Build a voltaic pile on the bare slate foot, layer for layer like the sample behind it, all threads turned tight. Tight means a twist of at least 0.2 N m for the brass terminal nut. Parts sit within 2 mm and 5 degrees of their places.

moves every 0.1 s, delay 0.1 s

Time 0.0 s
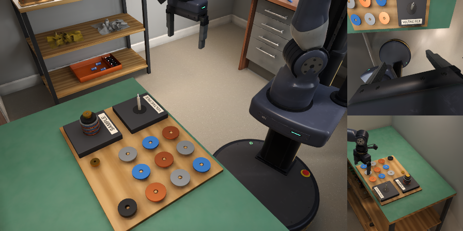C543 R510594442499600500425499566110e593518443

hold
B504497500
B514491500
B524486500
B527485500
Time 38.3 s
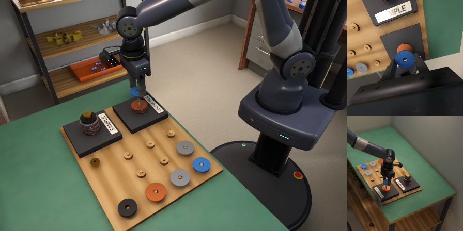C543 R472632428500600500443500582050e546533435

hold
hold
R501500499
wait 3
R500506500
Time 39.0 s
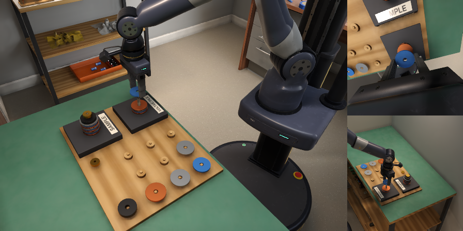C543 R472632428500600500443500582050e546533435

R500512500
R500514500
R500514500
R500517500
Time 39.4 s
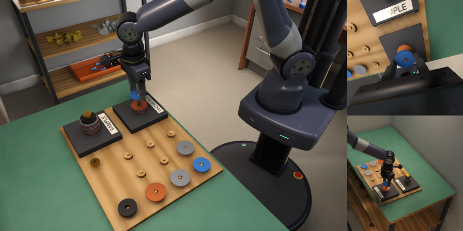C543 R471636428500600500443500582050e544534435

R501519500
R501524500
R500518500
R500506500
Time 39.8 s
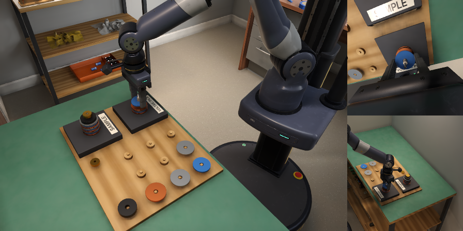C543 R472644428500600500443500582050e540537434

R500502500500501501518
hold
hold
hold
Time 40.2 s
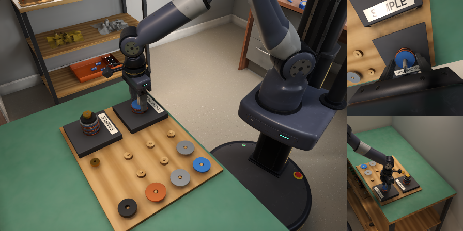C543 R471646428500600500444500583067e540537434

hold
hold
R501488501
R501476500
R505465496
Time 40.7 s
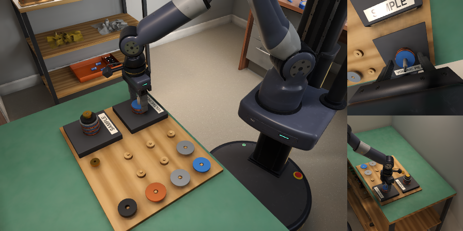C543 R471644428500600500444500583068e541536434

R510463489
R520475479
R530491469
R533503465
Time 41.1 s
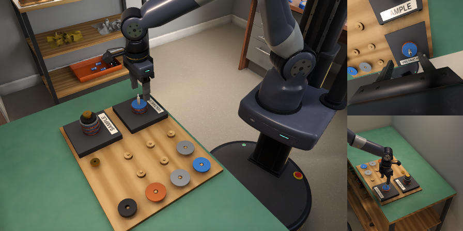C543 R476631423499600500444499583068e549530433

R533510465
R532516466
R531519468
R530520468
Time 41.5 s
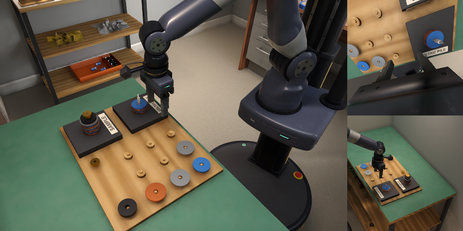C543 R490635407499600501444499583068e557527427

R530521468
R529521469
R527518471
R522514477
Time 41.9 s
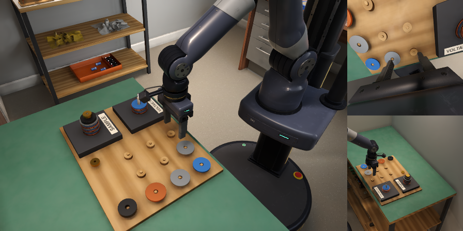C543 R504645392499600500444499583068e559528419

R515510485
R507505493
hold
hold
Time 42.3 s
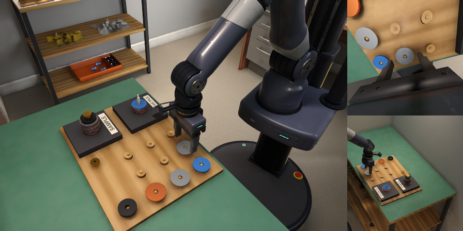C543 R510649386499600500444499583068e559528416

hold
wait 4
R500507501
R500514501500501500500
R500514500
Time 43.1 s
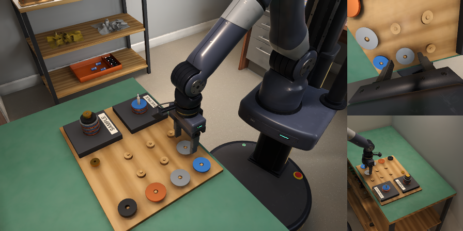C543 R510650386500600500444500583068e559529416

R500509500
hold
hold
R501500501500500500473
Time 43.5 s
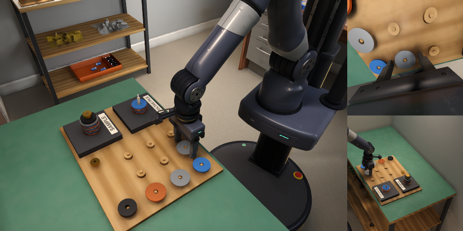C543 R510654386500600500444500583068e556531414

hold
hold
hold
hold
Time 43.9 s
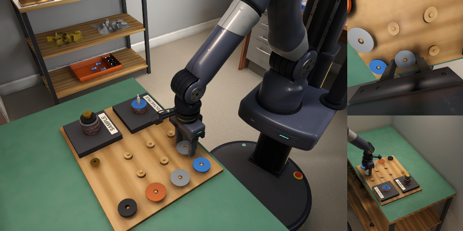C543 R510654386500600500444500583054e556531414

hold
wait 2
R500487500
R498475503
R489472513
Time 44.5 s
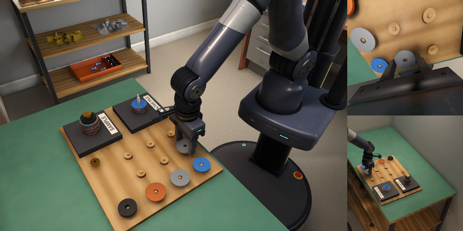C543 R510651386500600500444500583054e557530415

R478475525
R470478533
R468481535
R467482536500500500500
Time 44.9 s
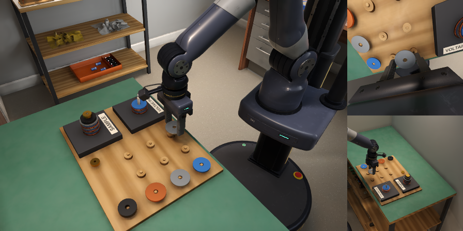C543 R498639399500600500445500583054e558527424

R467483536
R467485537
R467487538
R467491537
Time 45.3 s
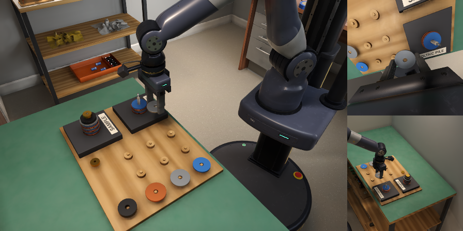C543 R485634413500600500444500583054e555528429

R469495534
R475499527
R483500519
R492500509
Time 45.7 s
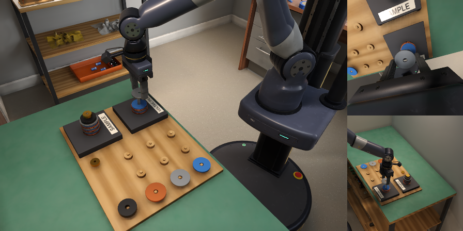C543 R473632426500600500444500583054e547532434

R498499503
hold
R501499500
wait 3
R502500499
hold
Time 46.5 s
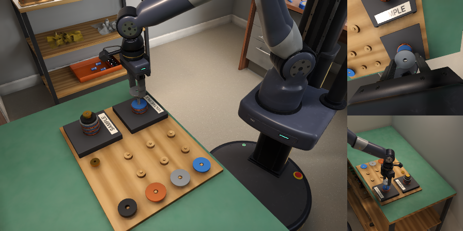C543 R471632428500600500444500583054e546533435

R501499500
hold
hold
R500505500
R500512500
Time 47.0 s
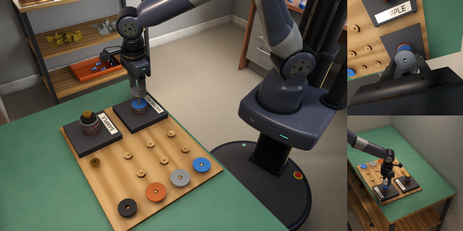C543 R472632428500600500444500583054e546533435

R500514500
R500514500
R501514500
R501514500
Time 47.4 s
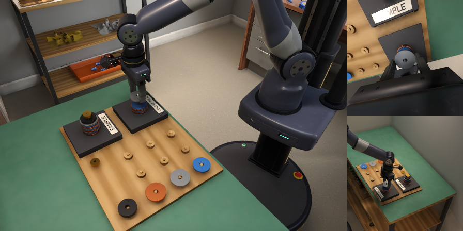C543 R471638428500600500444500583054e543535435

R501513500
R500511500
R500506501
R501502501500500500514
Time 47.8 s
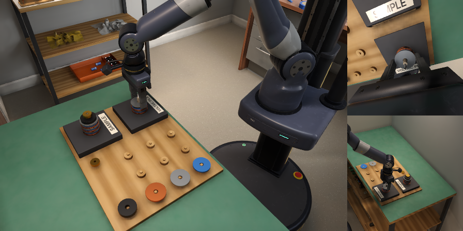C543 R471644428500600500444500583054e540537434

R501500500
hold
hold
hold
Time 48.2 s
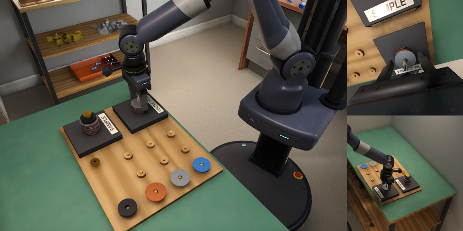C543 R471645428500600500444500583068e540537434

hold
R500486500
R501473498
R504465488
R507468474
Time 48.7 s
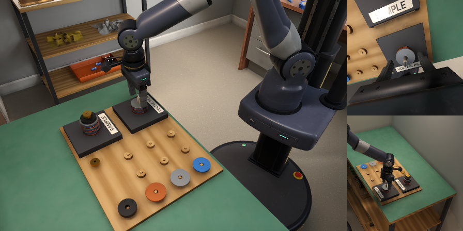C543 R471639427500600500444500583068e543535434

R510481460
R512497451
R512507448
R512511448
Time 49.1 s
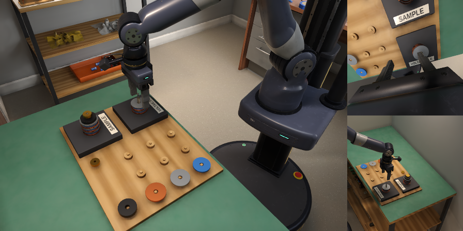C543 R475631411500600500444500583068e548532428

R512514448
R512515449
R512515449
R512515448
